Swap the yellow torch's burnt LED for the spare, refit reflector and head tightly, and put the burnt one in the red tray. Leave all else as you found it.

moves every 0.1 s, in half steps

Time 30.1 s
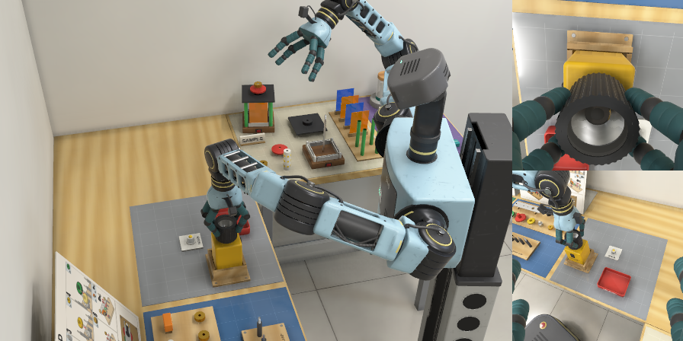C537 R526706636440562449440507579112t519434631i519566631m481566631r481434631e607727684 L482784569500600500408500461038t519527630i519473631m481474630r481525631e526715507

L505498497500356500500
L505498497500356500500
L505498497500354500500
L505498497500354500500
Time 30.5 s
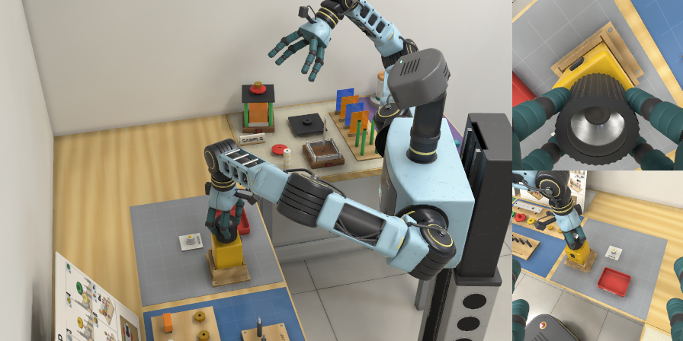C537 R526706636440562449440507579112t519434631i519566631m481566631r481434631e607727684 L482784569500600500471500404038t519527630i519473631m481474630r481525631e528712509

L505496497500364500500
L505492497500404500500
L505490497
L505490497
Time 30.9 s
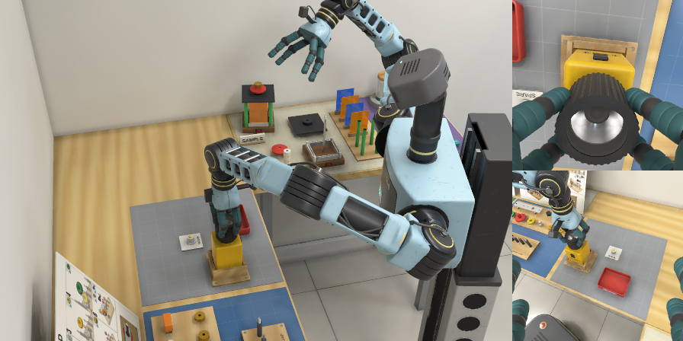C537 R526706636440562449440507579112t519434631i519566631m481566631r481434631e607727684 L482783569500600500534500406038t519527630i519472631m481474630r481525631e529709511

hold
Lt500488497i500520494m500517495r500482495
Lt500490498i500516495m500513496r500486496
hold
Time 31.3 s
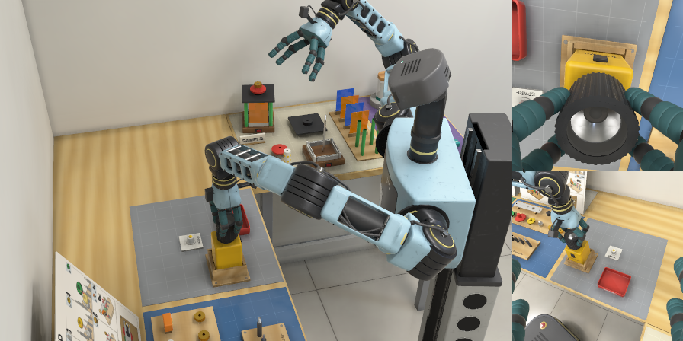C537 R526706636440562449440507579112t519434631i519566631m481566631r481434631e607727684 L483782569500600500534500406039t519527630i519472631m481474630r481526631e529709511

R499500496t500506500i500494500m500494500r500506500 L501496498i500517495m500514496r500485496
R495510484t500512500i500488500m500488500r500512500 L501484498t499489498i500518495m500515496
R485522468500498500500t500511500i500489500m500489500r500511500 L503468499t499489497r500484495
R470542444502494501500t500511500i500489500m500489500r500511500 L503446497
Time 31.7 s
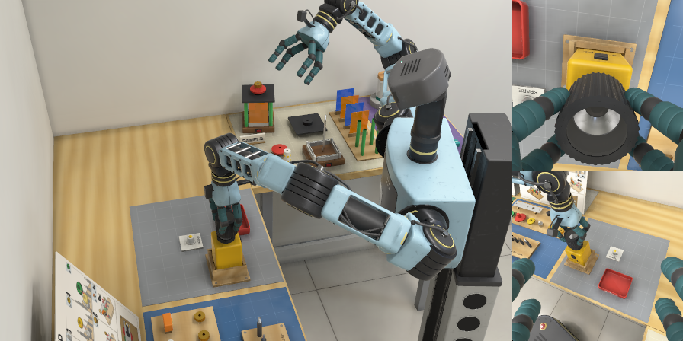C537 R524707634440562449439507579095t519445631i519556632m481556632r481444632e607727684 L483780569500600500534500406039t519527631i519472631m481474630r481525631e530709511

R455556425501492503500t500511500i500489500m500489500r500511500 L501432496
R447564416501488503500t500511500i500489500m500489500r500511500 L501430490508502501500
R449566417501486504500t500511500i500490500m500490500r500510500 L501436484514504502500t500488497i500520494m500517495r501483495
R448566414501484504500t500504500i500490500m500490500r500510500e369584502 L501446471523508505500r501484495e514468437
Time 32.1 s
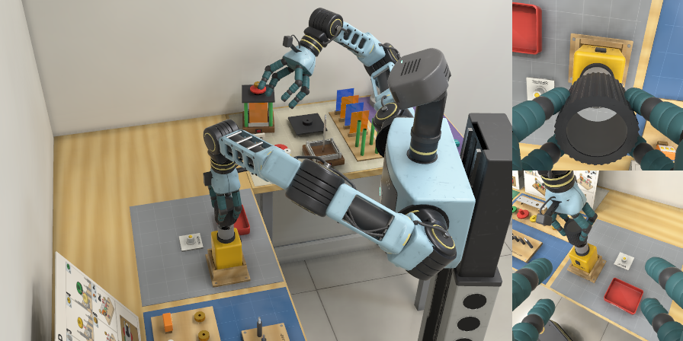C537 R515720619444562445433505574067t519460631i519543632m481543632r481457632e595732686 L483768568499600505533505406039t519527630i519472631m481474630r481525631e532704507

R444572407500484506500t500504500i500496500m500496500r500504500e363588488 L501458458535512509500t500487497i501522493m501519494r501481494
R440578397500482506500t500503500i500496500m500496500r500504500e373580476 L501470446544516514500t499485496i501525492m501522493r501478493
R437584394500482506500t500507499i500490499m500490499r500510499e393564466 L502480435550518516500t499483495i501527490m501524491r501476491
R439586395500484506500t500502499i500498499m500498499r500502499 L501490431551518516500m501523492r501477492
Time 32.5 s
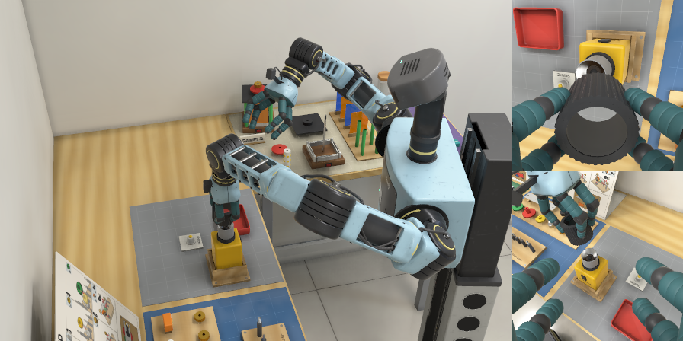C537 R505732605447560440427504568057t519464631i519537631m481537631r481463631e573746683 L482763561493596527524528407038t519527630i519472631m481474630r481525631e535700487

R440590399500486506500 L502498429553518519500t500484495i501526491
R442594404501488504500t500498500r500497500 L500504427552516521500i501525491m501522492
R443598408501490504500i500501500m500501500 L500510420550516522500
R445602409501492504500 L500516414546514521500
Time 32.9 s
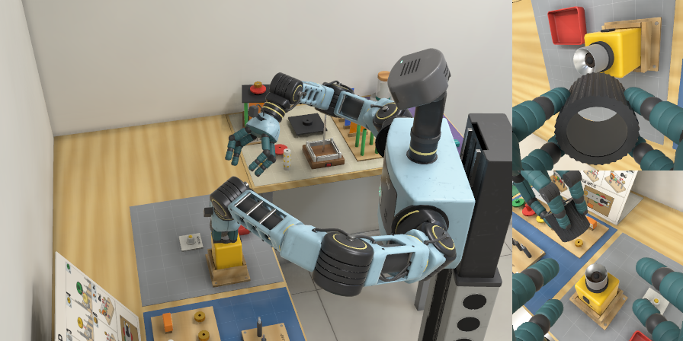C537 R493751586452559436421502561057t519463631i519537631m481537631r481463631e559756675 L482763547485579560507561421038t519526630i519472630m481474630r481525631e541710462

R448606414501494504500 L499520410542512520500
R453610424 L498520413533508515500
R462610440 L499516430520506509500
R472600455499500502500 L500512454509504505500
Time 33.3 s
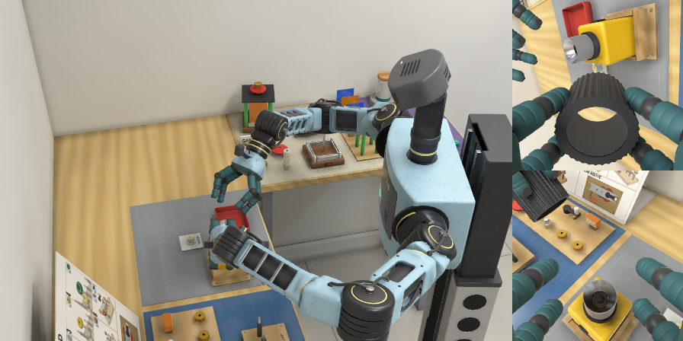C537 R486767573453559435419500559057t519463631i519537631m481537631r481463631e552766666 L481766534482565573498574433038t519526630i519472630m481474630r481525631e550724446

R479580468 L501506477t499485496i501525492m501522493r501478493
R484560478 Lt499490498i501518495m501515496r501485496
R488544484 Li501517495m501514496r501486496
R493530489 Li501518495m501514496r501485496
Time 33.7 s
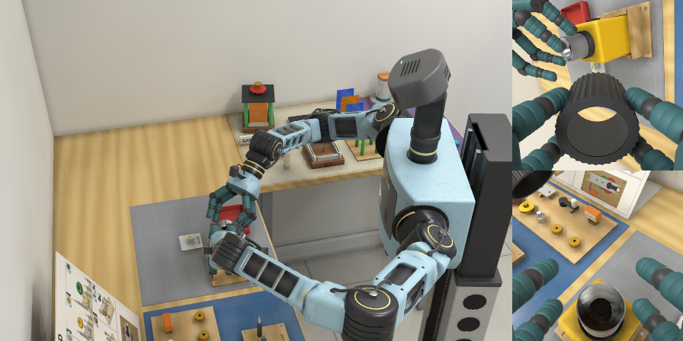C537 R482779568453559434419500559057t519463631i519537631m481537631r481463631e552771663 L481767531482564574496575434039t519527630i519472630m481474630r481526631e552726444

Li501518495m501515496r501485496
hold
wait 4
L503498503
R503498503 L503498505i501518495m501515496r501484496
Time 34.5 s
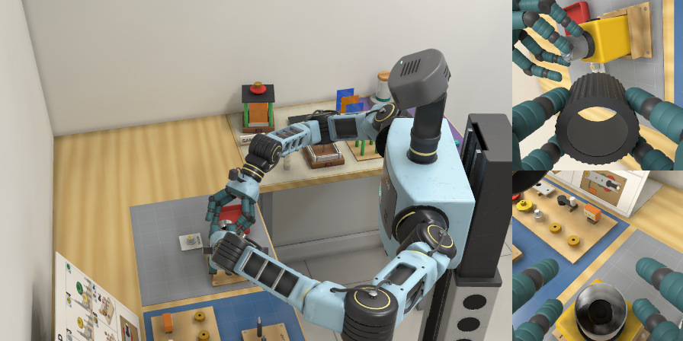C537 R482781568452559435419500559057t519463631i519537631m481537631r481463631e552772662 L481767531482565574497575434039t519527630i519472630m481474630r481526631e552726444

Li501518495m501515496r501484496
Li501518495m501515496r501484496
R502498501 Li501518495m501515496r501484496
Li501518495m501515496r501485496
Rm500493500r500506500 Li501518495m501515496r501485496
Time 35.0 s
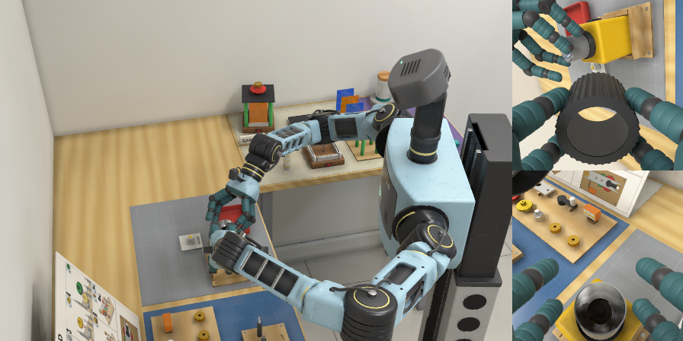C537 R482781568452559435419500559057t519463631i519537631m481536631r481463631e552772662 L481767532482565574497575434039t519527630i519472630m481474630r481526631e552725444

Rm500489501r500512501 Li501518495m501514496r501485496
Rm500481497r500519497 Li501518495m501514496r501485496
Rm500482496r500519496 Li501518495m501514496r501485496
Rm500482495r500518495 Li501518495m501514496r501485496
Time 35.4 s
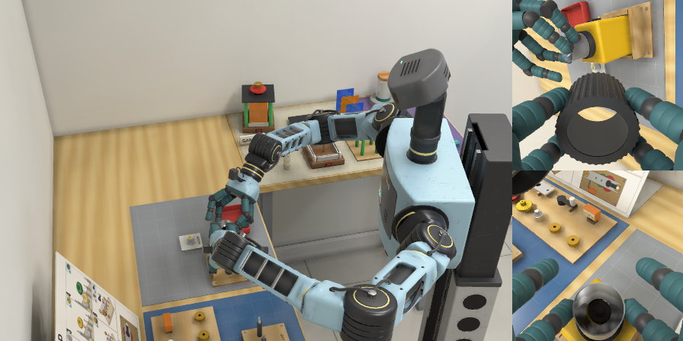C537 R481781568452559435419500559057t519463631i519537631m481526631r481475631e552772662 L481767532482565574497575434039t519527630i519472630m481474630r481526631e552725444

Rm500482494r500518494 Li501518495m501514496r501485496
Li501518495m501514496r501485496
Li501518495m501514496r501485496
Rm500482495r500517495 Li501518495m501514496r501485496
Li501518495m501514496r501485496
Li501518495m501514496r502485496
Li502518495m502514496r502485496
Li502518495m502514496r502485496
Li502518495m502514496r502485496
Li502518495m502514496r502485496
R502488501 Li502518495m502515496r502485496
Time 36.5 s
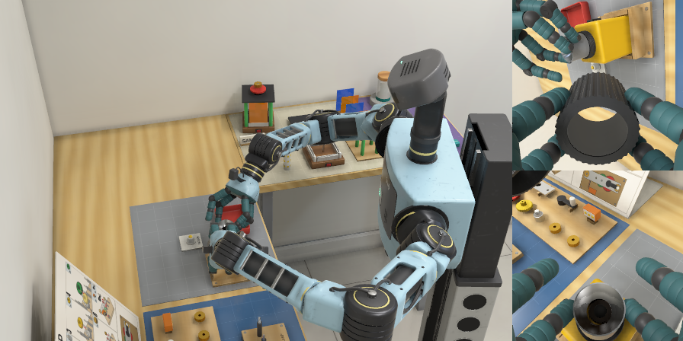C537 R482781568452559435419500559057t519463631i519537631m481526631r481476630e552772662 L481767532482565574497575434039t519527630i519472630m481474630r481526631e552725444

R504476501 Li502518495m502515496r502485496
R504458501 Li502518495m502514496r502485496
R500448500 Li502518495m502514496r502485496
R484448497 Li502518495m502514496r502485496
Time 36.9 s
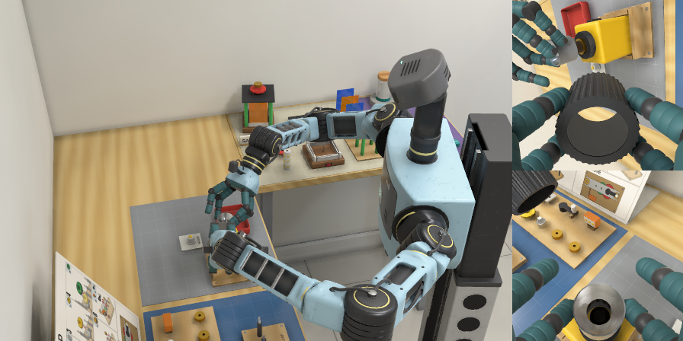C537 R481774568452559435419500559057t519463631i519537631m481526631r481476631e550770662 L481767532482565574497575434039t519527630i519472630m481474630r481526631e552725444

R463458492500502500500 Li502518495m502514496r502485496
R431478486 Li502518495m502515496r502485496
R403496482500504500500 Li502518495m502515496r502485496
R385520480500506500500 Li502518495m502514496r502485496
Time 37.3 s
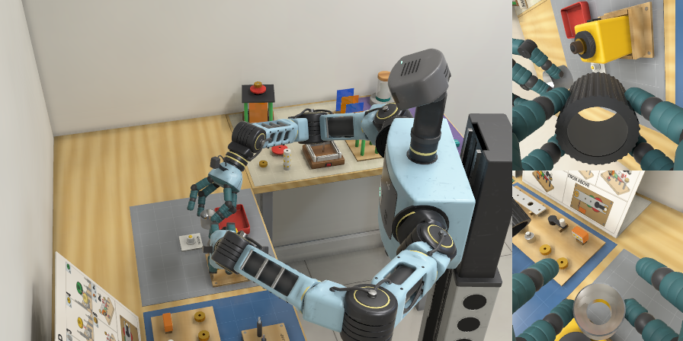C537 R471771566452559435420501560057t519463631i519537631m481526631r481476631e543767656 L481767532482565574497575434039t519527630i519472630m481474630r481526631e552725444

R378538480 Li502518495m502514496r502485496
R385560480501506503500 Li502518495m502514496r502485496
R394578483501508503500 Li502518495m502514496r502485496
R410596486 Li502518495m502515496r502485496
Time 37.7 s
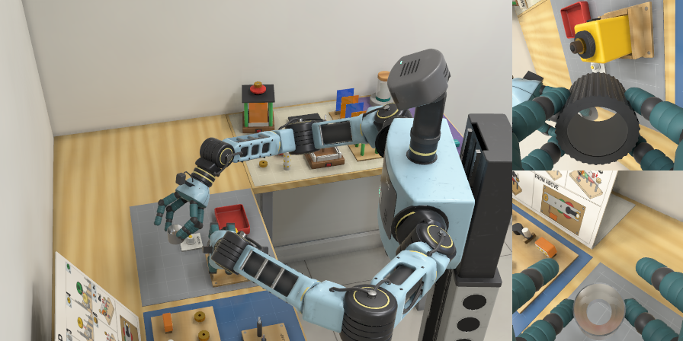C537 R448782562450559437422501562057t519463631i519537631m481526631r481476631e535767643 L481767532482565574497575434039t519527630i519472630m481474630r481526631e552725444

R426612489 Li502518495m502515496r502485496
R447620494499504504500 Li502518495m502514496r502485496
R465622497 Li502518495m502514496r502485496
R481606500501504503500 Li502518495m502514496r502485496
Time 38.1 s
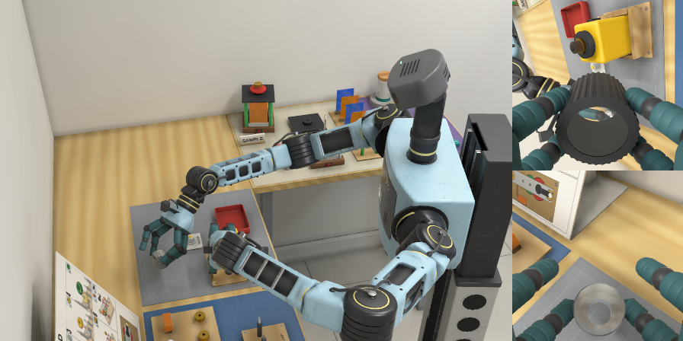C537 R438802560449559437422501563057t519463631i519537631m481526631r481476631e534771632 L481767532482565574497575434039t519527630i519472630m481474630r481526631e552725444

R492584499 Li502518495m502515496r502485496
R499556502 Li502518495m502515496r502485496
R501536503 Li502518495m502514496r502485496
R503518503 Li502518495m502514496r502485496
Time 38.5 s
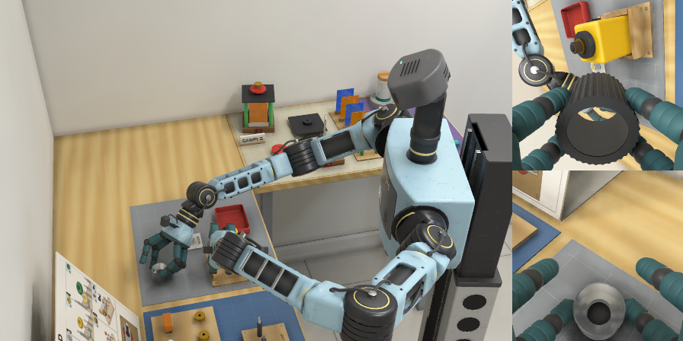C537 R437812560448559438423500564057t519463631i519537631m481526631r481476631e535774628 L481767532482565574497575434039t519527630i519472630m481474630r481526631e552725444

Li502518495m502514496r502485496
Li502518495m502515496r502485496
Li502518495m502515496r502485496
Li502518495m502514496r502485496
Rm500500499r500499500 Li502518495m502514496r502485496
Rm500515500r500485500 Li502518495m502514496r502485496
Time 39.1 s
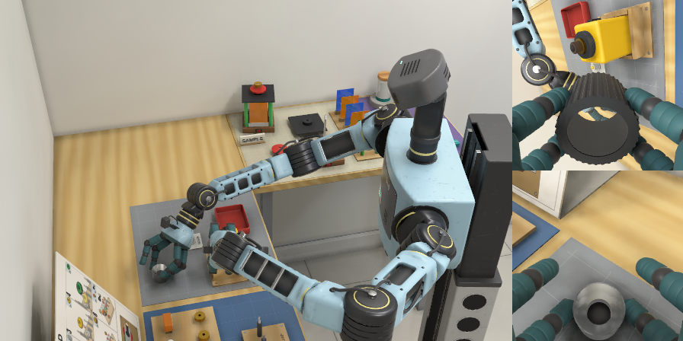C537 R438812560448559438423500564057t519463631i519537631m481527631r481475631e535774628 L481767532482565574497575434039t519527630i519472630m481474630r481526631e552725444

Rm500516500r500485500 Li502518495m502515496r502485496
Rm500516499r500485499 Li502518495m502515496r502485496
Rm500503500r500496500 Li502518495m502514496r502485496
Rm500496500r500501500 Li502518495m502514496r502485496
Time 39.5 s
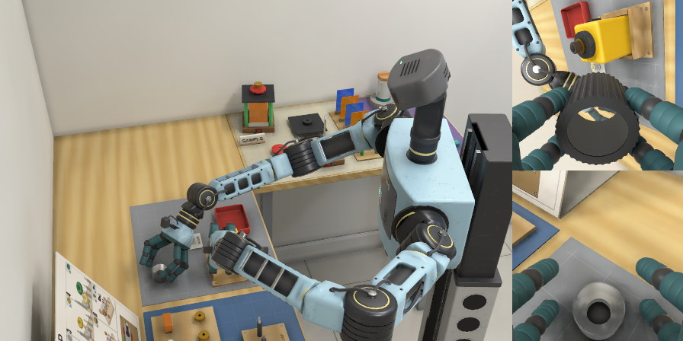C537 R438813560448559438423500564057t519463631i519537631m481541630r481461630e535774628 L481767532482565574497575434039t519527630i519472630m481474630r481526631e552725444

Rm500494501r500504501 Li502518495m502514496r502485496
Li502518495m502515496r502485496
Li502518495m502515496r502485496
Li502518495m502515496r502485496
Rm500499500 Li502518495m502514496r502485496
Li502518495m502514496r502485496
Li502518495m502514496r502485496
Li502518495m502515496r502485496
R504496501 Li502518495m502515496r503485496
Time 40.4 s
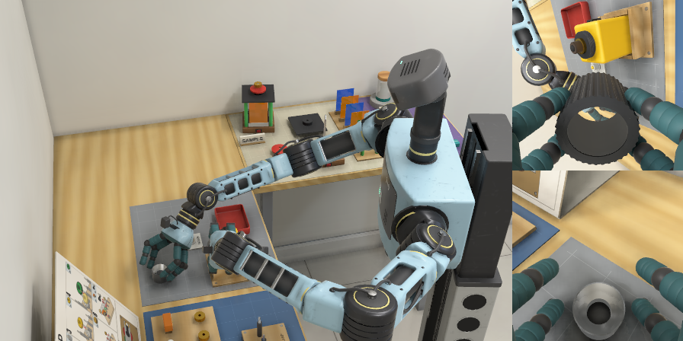C537 R438813560448559438423500564057t519463631i519537631m481536631r481464631e535774628 L481767532482565574497575434039t519527630i519472630m481474630r481526631e552725444

R508482507 Li502518495m502515496r503485496
R516462516 Li502518495m503514496r503485496
R521432519 Li503518495m503514496r503485496
R526408519e503486543 Li503518495m503514496r503485496
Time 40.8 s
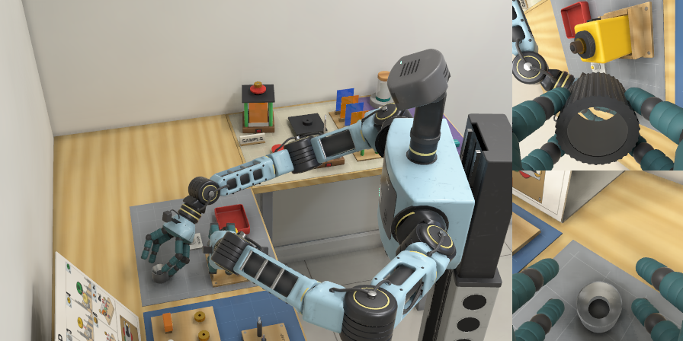C537 R439807562448559438423500564057t519463631i519537631m481536631r481464631e535774633 L481767532482565574497575434039t519527630i519472630m481474630r481526631e552725444

R538390518 Li503518495m503515496r503485496
R555382519498498499500 Li503518495m503515496r503485496
R576388524498496499500 Li503518495m503515496r503485496
R597400525501494498500 Lt499489498i503518495m503514496r503485496
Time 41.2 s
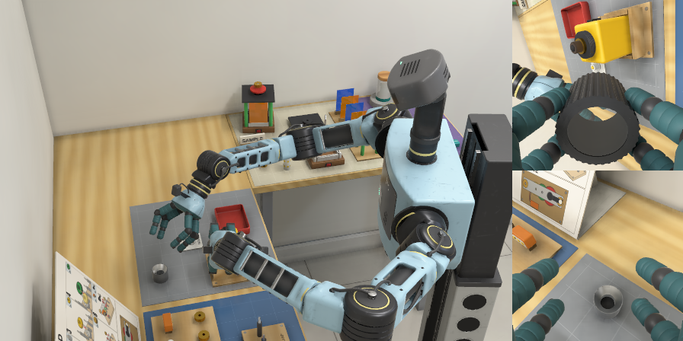C537 R447788565448559438423500564057t519463631i519537631m481536631r481464631e537770643 L481767532482564574497575434039t519527630i519472630m481474630r481526631e552726444

R614418526501494498500 Li503518495m503514496r503485496
R626438525501492498500 Li503518495m503514496r503485496
R630464520501492498500 Li503517495m503514496r503485496
R627488517501492498500 Li503517495m503514496r503485496
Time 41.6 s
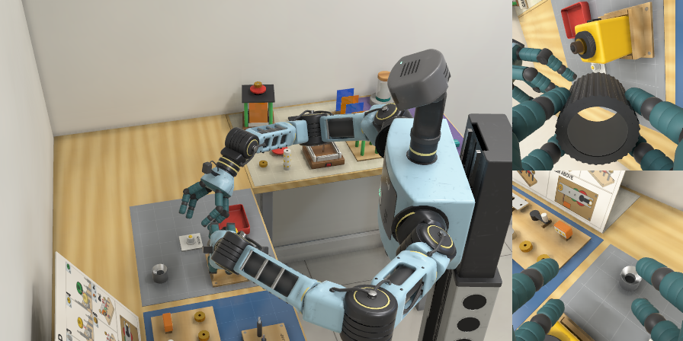C537 R465777569449559437422499562057t519463631i519537631m481536631r481464631e545769657 L481767532482564574497575434039t519527631i519472630m481474630r481526631e552726444

R603512507 Li503517495m503514496r503485496
R570530499499494497500 Li503517495m503514496r503485496
R533538489 Li503517495m503514496r503485496
R509540486 Lt499490498i503517495m503514496r503486496
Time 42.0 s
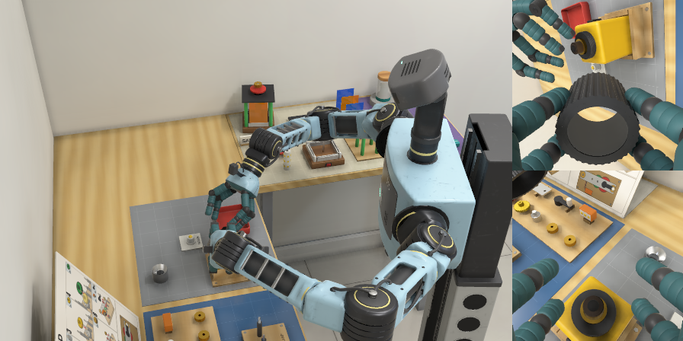C537 R482780570452559435420500560057t519463631i519537631m481536631r481464631e552770664 L481767532482565574497575434039t519527631i519472630m481474630r481526631e552726444

R498528487 Li503517495m503514496r503486496
Li503517495m503514496r503486496
Li503517495m503514496r503485496
Li503517495m503514496r503485496
